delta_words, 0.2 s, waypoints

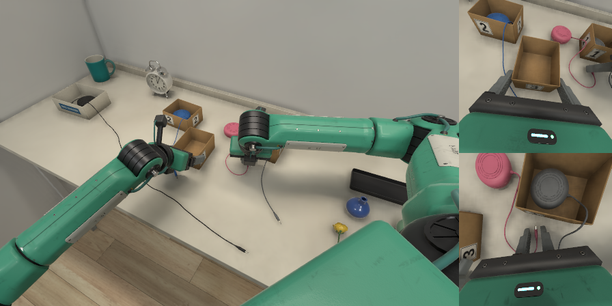R 60 555 508, 2 92 39, 99 3 -10, 22. L -130 527 507, 32 64 71, 91 0 -41, 92. Camera 1352, 0 72 70, 100 0 0

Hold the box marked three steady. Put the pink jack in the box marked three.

R right 0 L right 0 tipaway 0
